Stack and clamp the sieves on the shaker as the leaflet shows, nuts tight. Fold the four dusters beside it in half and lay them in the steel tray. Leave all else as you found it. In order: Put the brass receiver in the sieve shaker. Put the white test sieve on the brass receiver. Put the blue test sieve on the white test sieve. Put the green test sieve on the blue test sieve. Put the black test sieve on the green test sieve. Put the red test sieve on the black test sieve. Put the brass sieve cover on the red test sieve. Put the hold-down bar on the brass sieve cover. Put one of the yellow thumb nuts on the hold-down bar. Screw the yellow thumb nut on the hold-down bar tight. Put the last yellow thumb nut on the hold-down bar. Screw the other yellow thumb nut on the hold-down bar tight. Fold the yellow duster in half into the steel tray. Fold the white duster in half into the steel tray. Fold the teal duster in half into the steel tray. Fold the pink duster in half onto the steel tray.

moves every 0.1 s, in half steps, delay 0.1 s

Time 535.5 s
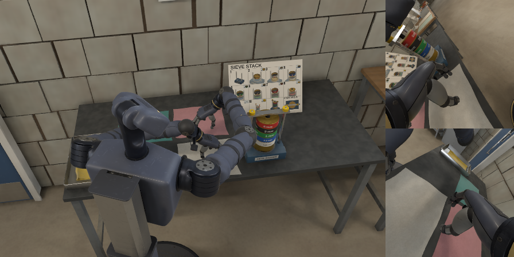C544 R505804566497600499401497487060t515509624i523584625m506584625r490540566l479539560e544752497 L512804516502600500401502487060t515491624i524415625m506416625r490460566l478461560e410777527

R499570501 L499570499
R499564499 L499564499
R500554500501500499500 L499554499500498500500
R500540500 L499540499
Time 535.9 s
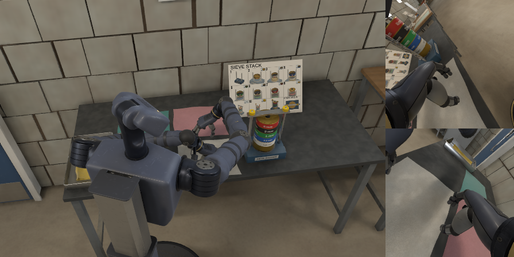C544 R504819566497600499401497486060t515509624i523584625m506584625r490540566l479539560e539758498 L512818516502600500401502487060t515491624i524415625m506416625r490460566l478461560e408783523

R500528500 L499528499
R500514500 L500514500
hold
hold
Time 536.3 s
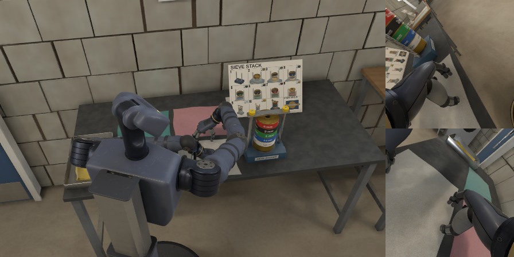C544 R505824566498600500401498486060t515509624i523584625m506584625r490540566l479539560e537760498 L512824516502600500401502486060t515491624i524415625m506416625r490460566l478461560e407785522

hold
R500506500 L500506500
R500512500 L500512500
R497512500 L500512500
R500510500 L500510500
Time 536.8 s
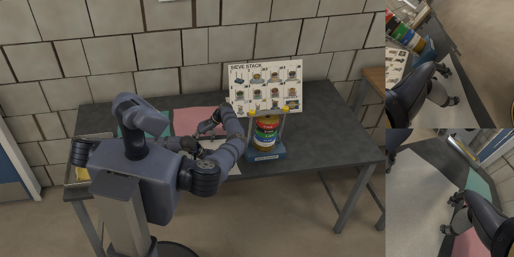C544 R505825566498600500401498486060t515509624i523584625m506584625r490540566l479539560e536761498 L512825516502600500401502486060t515491624i524415625m506416625r490460566l478461560e407785521

R500506500 L499506499
R500504500 L499504499
hold
R500504500 Lt501500500
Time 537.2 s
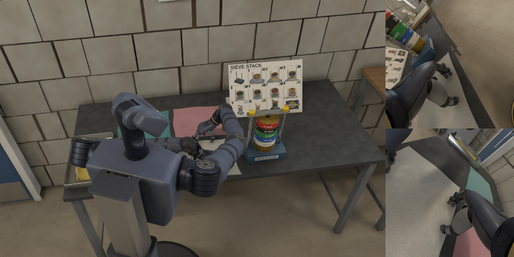C544 R505826566498600500401498486060t515509624i523584625m506584625r490540566l479539560e536761498 L512826516502600500401502486060t514491624i524415625m506416625r490460566l478461560e407786521

Lt502500500
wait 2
Rt500505500i500495500m500495500 Lt501495500i500505500m500505500
hold
Ri500495500m500495500 Li500505500m500505500
Rt500505500i500495500m500495500 Lt501495500i500505500m500505500
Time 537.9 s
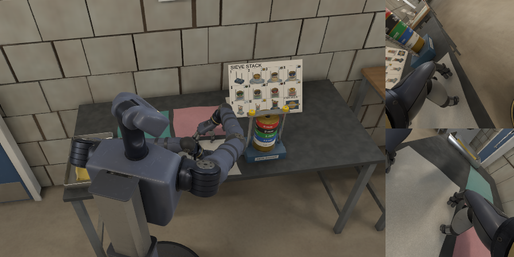C544 R505826566498600500401498486055t515510624i523580625m506581625r490540566l479539560e536761498 L511826516502600500401502486055t514490624i524420625m506420625r490460566l478461560e407785521

Ri500495500m500495500 Li500505500m500505500
Rt500501500i500495500m500495500 Lt501499500i500505500m500505500
Ri500495500m500495500 Li500504500m500505500
Ri500495500m500494500 Li500504500m500505500
